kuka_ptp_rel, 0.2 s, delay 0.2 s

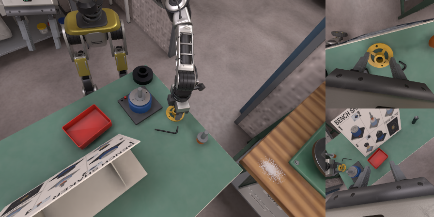R joints 123 31 -88 102 -92 94 -107, 480 -102 335, 57 -4 -82, -6 -100 0, 56. L joints 94 26 -118 44 112 -75 100, 602 286 24, 0 0 -100, 100 -7 0, 58. Torso joints 415. Camera 947 69 741, -45 20 -87, 26 96 9

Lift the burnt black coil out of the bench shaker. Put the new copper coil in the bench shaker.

R: PTP_REL {A1 -1.11, A2 -3.25, A3 0.15, A4 -2.27, A5 -0.30, A6 -1.22, A7 -0.58}
L: PTP_REL {A1 3.10, A2 1.11, A3 0.78, A4 2.35, A5 -0.88, A6 -2.09, A7 0.78}
